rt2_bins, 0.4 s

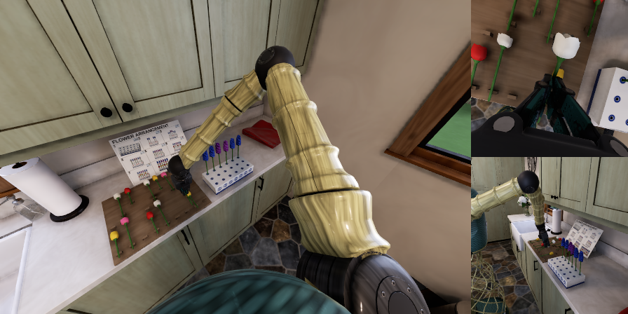R 706 -92 117, 29 3 -96, 13 -99 0, 5. Base. Camera 123 -44 770, 65 -41 -64, -53 -85 0

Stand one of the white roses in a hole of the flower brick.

0 122 75 151 135 71 127 255 128 128 128
